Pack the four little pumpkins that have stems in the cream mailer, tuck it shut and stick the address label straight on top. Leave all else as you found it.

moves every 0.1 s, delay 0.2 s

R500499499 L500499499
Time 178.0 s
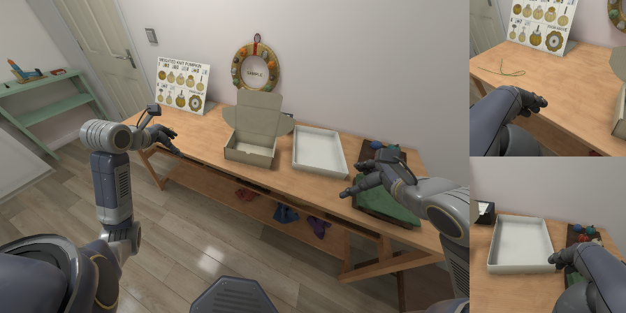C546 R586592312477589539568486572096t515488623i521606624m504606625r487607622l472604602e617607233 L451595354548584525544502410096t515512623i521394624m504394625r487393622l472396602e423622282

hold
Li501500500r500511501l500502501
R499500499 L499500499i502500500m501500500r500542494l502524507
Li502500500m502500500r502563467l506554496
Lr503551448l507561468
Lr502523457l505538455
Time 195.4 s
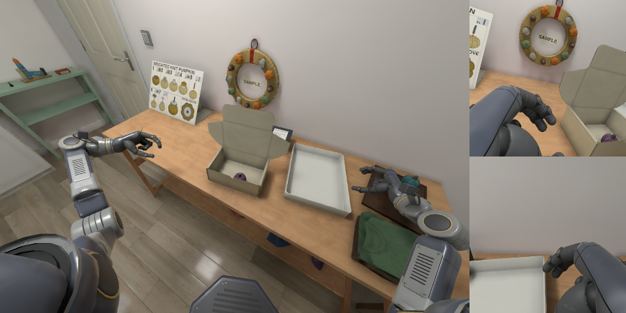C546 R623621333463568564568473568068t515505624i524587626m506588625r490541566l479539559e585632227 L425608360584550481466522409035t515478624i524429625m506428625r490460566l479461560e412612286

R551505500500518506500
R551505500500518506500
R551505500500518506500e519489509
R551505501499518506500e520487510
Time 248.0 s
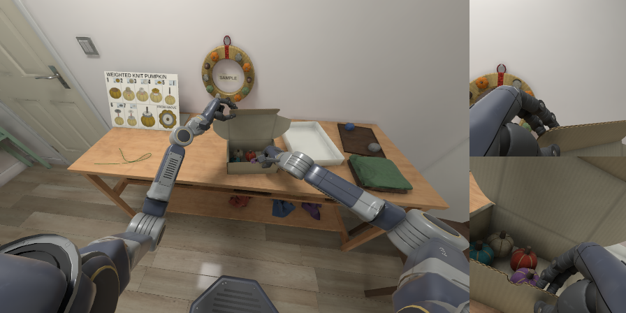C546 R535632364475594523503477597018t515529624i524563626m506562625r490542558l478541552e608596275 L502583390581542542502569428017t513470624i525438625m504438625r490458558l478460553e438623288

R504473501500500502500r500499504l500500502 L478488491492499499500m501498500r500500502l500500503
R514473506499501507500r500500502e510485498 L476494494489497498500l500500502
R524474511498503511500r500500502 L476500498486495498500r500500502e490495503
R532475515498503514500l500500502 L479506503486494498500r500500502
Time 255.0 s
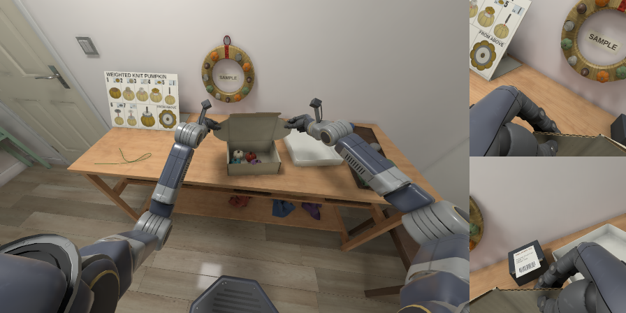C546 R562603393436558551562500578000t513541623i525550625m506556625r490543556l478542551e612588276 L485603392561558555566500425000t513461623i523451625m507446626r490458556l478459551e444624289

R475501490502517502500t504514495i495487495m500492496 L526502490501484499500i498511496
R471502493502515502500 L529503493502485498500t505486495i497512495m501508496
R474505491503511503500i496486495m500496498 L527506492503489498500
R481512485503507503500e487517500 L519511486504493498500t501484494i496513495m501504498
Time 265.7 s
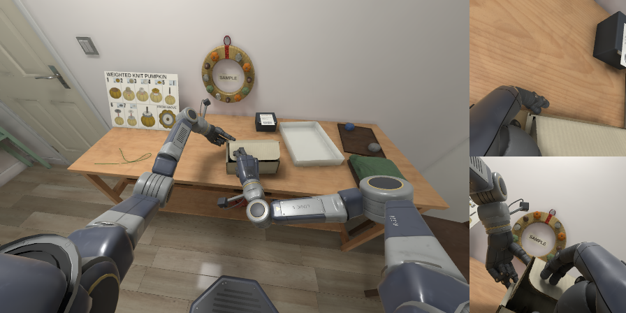C546 R506618352477558578500420560042t515518624i523575625m506576625r490540566l479539560e593587293 L500625395590539479514430430094t514506624i523397625m506397625r490459566l478461559e445601310

R500509515504500501500 Lt501504500
R500506515503500501500 L500499498499500500500
R499504513503500501500m500503501 Lm499503501
R500502508502500501500
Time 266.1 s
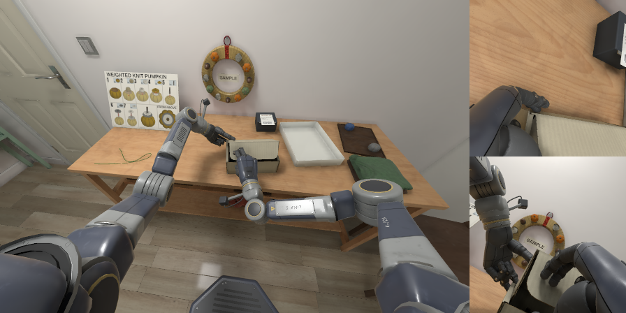C546 R506622359476552582502416554041t515518624i523575625m506573624r490540566l479539560e590590293 L500625395590538479514429430096t515509624i523397625m507395625r490459566l478461559e445601310

Rm500504502 Lm499504501
Rm500504502
R500499500m500504502 Lm499504501
Rm500504502 Lm498505501
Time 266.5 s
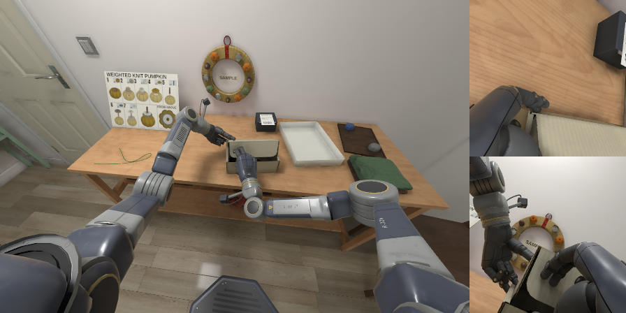C546 R505623362476550583503414552041t515518624i523575625m506574625r490540566l479539560e589592293 L500625395590539479514429431096t515509624i523397625m507395625r490459566l478461559e445601310

L500500498
R500503499m500504501 L500501497504500501500
R500507498 L501503495509500503500m498506500
R500508497 L502504493512501505500t499500500
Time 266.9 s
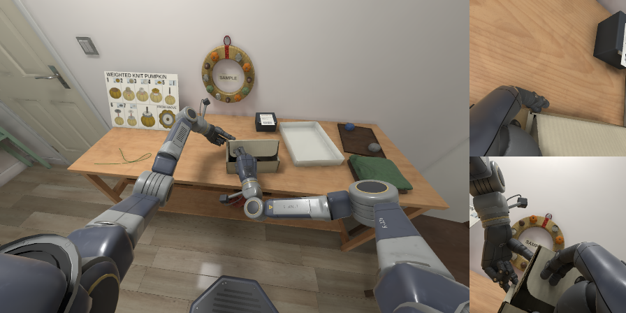C546 R505624361476550583503414552042t515518624i523575625m506576626r490540566l479539560e589592293 L500625395590539479514430430096t515509623i523397625m507395625r490459566l478461559e445601310

R500507495 L502505493513502505500e493516488
R500504493e499501500 L502505494513502506500t495499500
R500500492e500499501 L503506494513502506500t493498500
R501497491e501499500 L503506493514502506500t492497500
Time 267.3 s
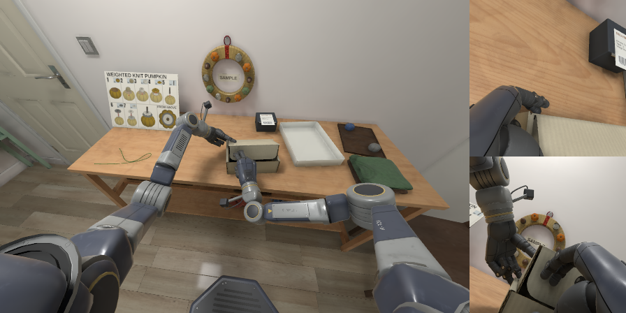C546 R505628360476550583503415552042t515518624i523575625m506575625r490540566l479539560e588594293 L500626394587547485516444419096t520511623i523397625m506399625r490459566l478461559e442607305

R502495490 L503507493514502506500t492497500m500500501
R503493488m500501500 L503507494514501507500t492497500
R506491487m500498499 L502507495515501506500t493497500m501499501
R514489490m500497499 L502506495514501505500t494495500m501499500
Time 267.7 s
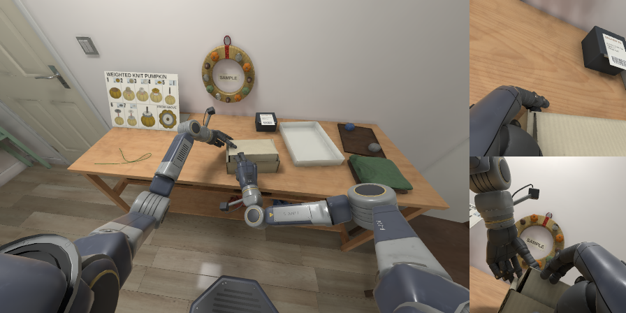C546 R506627356476550583503415552044t515518624i523575625m506578626r490540566l479539560e589594292 L500629392582557493518462409096t517509623i523397625m505399626r490459566l478461559e441613300

R521488493 L501506495513500505500m501498499
R521489495e519486494 L501506496511500504500
R517492496 L500505497509500503500t496498500
R509496498 L501506498t495498500
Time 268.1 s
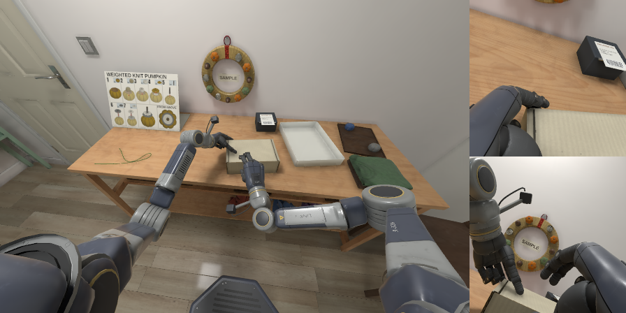C546 R512622352476550583503415552042t515518624i523575625m506576625r490540566l479539560e595591290 L501631391578563504520482404094t515506623i523397625m506398626r490459566l478461559e440620294

L502506499501500501500
L502503502496500500500t492498500
L501499504492500499500
R500499499 L496489505493500498500t492497500
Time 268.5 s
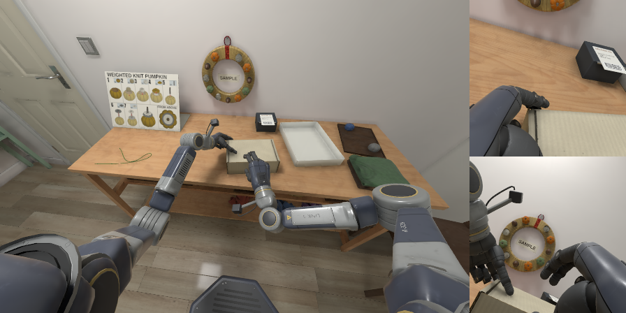C546 R516621352476550583503415552042t515518624i523575625m506576625r490540566l479539560e600588289 L500631392577563506520485403095t518507624i523397625m506397625r490459566l478461559e440621292

L490479505496500499500
L486473503498500499500t502502501
L486472502t505504500
L488475502t505504500
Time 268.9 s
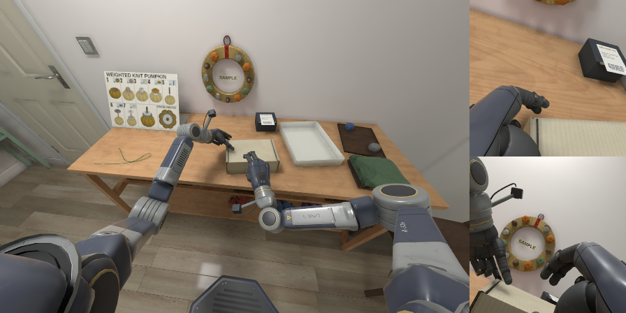C546 R516621351476550583503415552042t515518624i523575625m506576625r490540566l479539560e599588288 L498626393578562500519475405093t509505624i523397625m506397625r490459566l478461559e440616297

L491480502
L495489500
hold
hold
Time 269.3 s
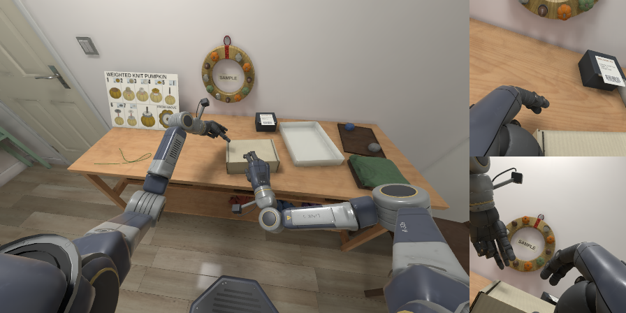C546 R516620351476550583503415552042t515518624i523575625m506576625r490540566l479539560e599588288 L493616395579562500519475405096t514509624i523397625m506397625r490459566l478461559e438612300

L500500499
R501499500
R505498504500501500500
R511497509499502500500
R519495517499503500500
R526493524499505500500e510487497
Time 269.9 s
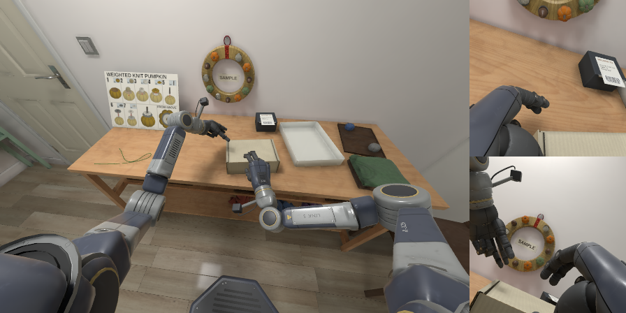C546 R517620353476550583503415552042t515518624i523575625m506576625r490540566l479539560e601587288 L493616395579562499519475405096t514509624i523397625m506397625r490459566l478461559e438612300

R531491529498506500500e511484497
R534491531497507500500e510485497
R535492532497509500500e508489497
R533494530497510500500e503491500
